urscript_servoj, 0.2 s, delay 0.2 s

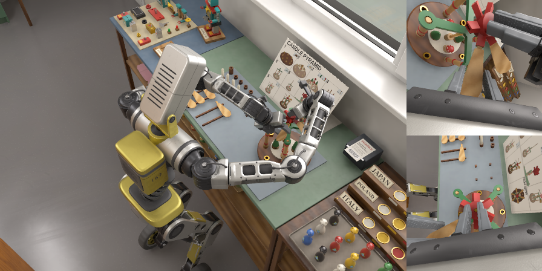R joints 92 46 -74 70 116 -90 -59, 535 -210 286, 2 58 -82, 100 -4 0, 13. L joints 97 -16 -83 75 62 -76 125, 448 -239 266, 53 -35 -77, 34 -75 57, 36. Torso joints 362. Base. Camera -423 -808 1508, 39 49 -78, 75 -66 -4
servoj([1.6120, 0.7958, -1.2829, 1.2185, 2.0300, -1.5787, -1.0283]) # right
rq_move(224) # right
servoj([1.7014, -0.2836, -1.4562, 1.3076, 1.0802, -1.3239, 2.1772]) # left
rq_move(172) # left
set_torso([0.362])
set_base([0.000, 0.000, 0.0000])

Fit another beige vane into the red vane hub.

servoj([1.6076, 0.7955, -1.2846, 1.2206, 2.0280, -1.5741, -1.0290]) # right
servoj([1.6986, -0.2841, -1.4557, 1.2943, 1.0793, -1.3193, 2.1691]) # left
rq_move(195) # left
set_base([0.000, 0.000, -0.0001])
